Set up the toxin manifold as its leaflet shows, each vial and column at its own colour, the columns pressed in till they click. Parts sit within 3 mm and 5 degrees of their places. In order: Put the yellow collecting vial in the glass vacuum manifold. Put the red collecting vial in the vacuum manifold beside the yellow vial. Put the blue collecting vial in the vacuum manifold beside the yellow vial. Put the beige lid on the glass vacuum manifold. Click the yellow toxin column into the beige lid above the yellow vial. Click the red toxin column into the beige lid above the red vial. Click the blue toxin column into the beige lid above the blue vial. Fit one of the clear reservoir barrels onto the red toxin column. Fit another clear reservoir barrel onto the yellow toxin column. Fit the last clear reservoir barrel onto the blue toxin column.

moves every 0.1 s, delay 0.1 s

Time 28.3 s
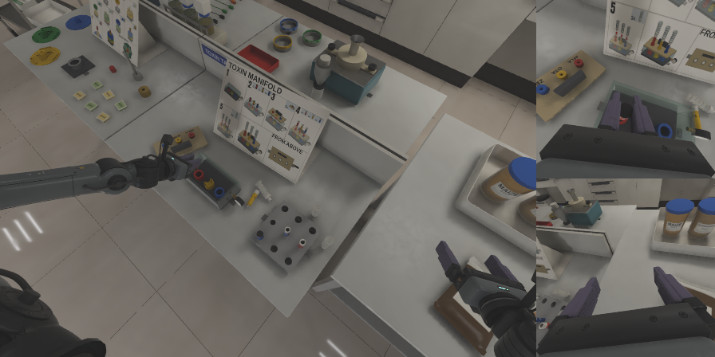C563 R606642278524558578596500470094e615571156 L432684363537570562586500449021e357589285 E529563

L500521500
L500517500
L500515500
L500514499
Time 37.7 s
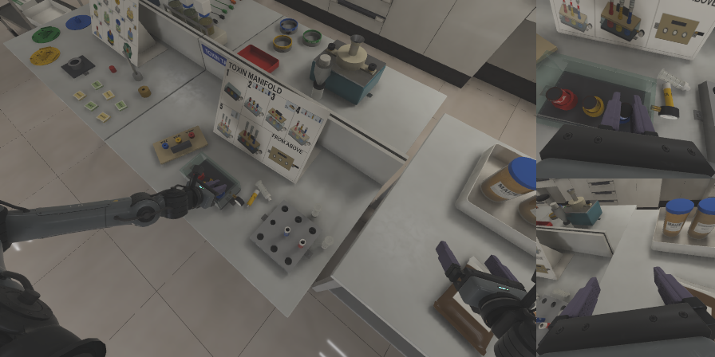C563 R606642278524558578596500470094e615571156 L453697345542569558581500441021e362608280 E529563

L500506500
hold
L500500500
hold
L500500500500500500510
L500500500500500500509
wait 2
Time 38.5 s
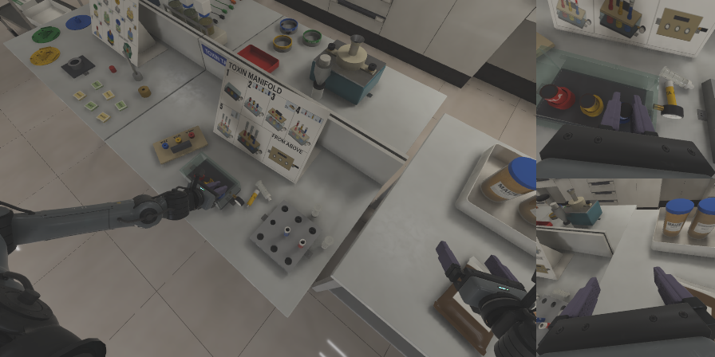C563 R606642278524558578596500470094e615571156 L453699345542569558581500441021e363610279 E529563

hold
hold
hold
hold
L500491500
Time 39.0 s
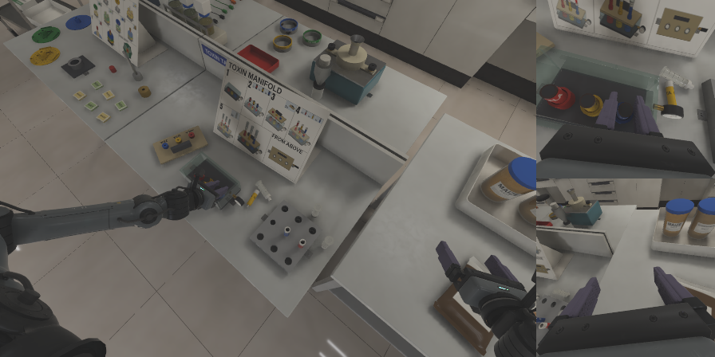C563 R606642278524558578596500470094e615571156 L453699345542569558581500441030e363610279 E529563

L500481500
L498476502
L496476504500501500500
L489483511500503500500
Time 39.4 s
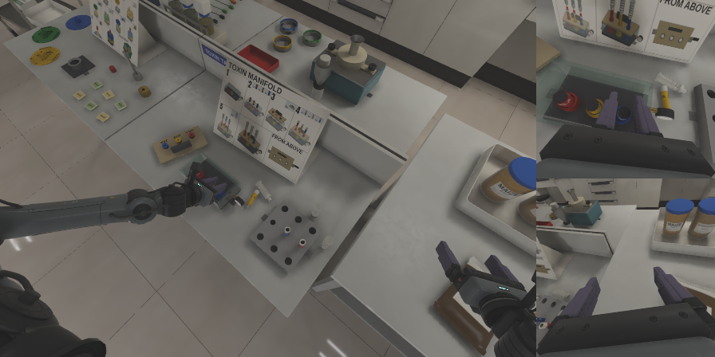C563 R606642278524558578596500470094e615571156 L453691345542569558581500441030e361605281 E529563

L481492518500506500500
L472497526500508500500
L466498532499509500500
L463498535499510501500
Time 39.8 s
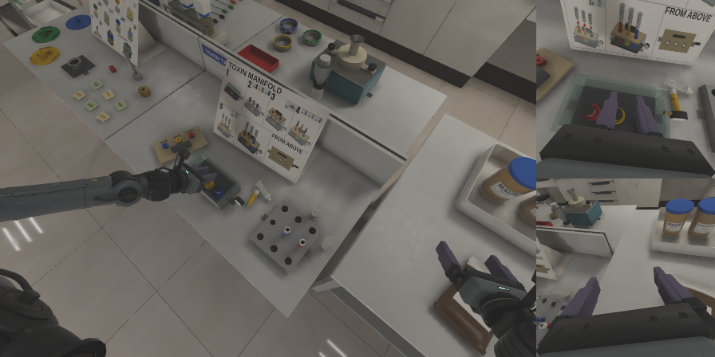C563 R606642278524558578596500470094e615571156 L443687354547570554575500434030e358595284 E529563

L462497535500510501500
L462497534500510500500
L462498534500510500500
L463500535500510500500
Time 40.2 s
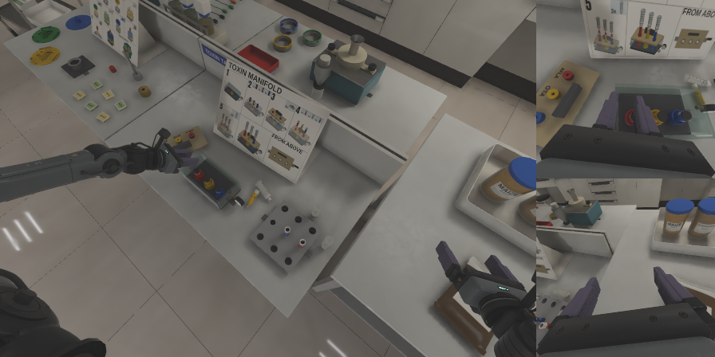C563 R606642278524558578596500470094e615571156 L426686370555570546564500423030e358590286 E529563

L464502534499509501500
L467507530499508501500
L472512525500507500500
L479515518500506500500
